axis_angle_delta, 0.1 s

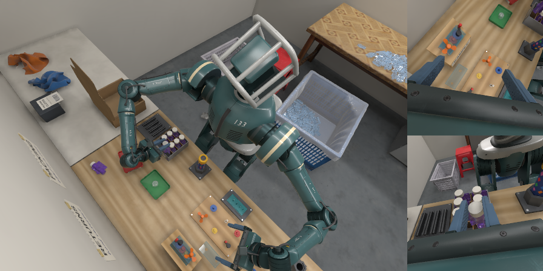R 300 -180 151, -91 -1 -41, -1 100 1, 26. L 423 316 248, 23 -62 -75, -94 -35 0, 110. Base. Camera 576 217 1098, -41 -28 -87, -71 70 11

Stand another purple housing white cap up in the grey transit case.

right position: -0.1 0.0 -0.9; rotation: 0.02 1.00 0.00 2.5; gripper: 0.0
base: 0.0 0.0 0.0
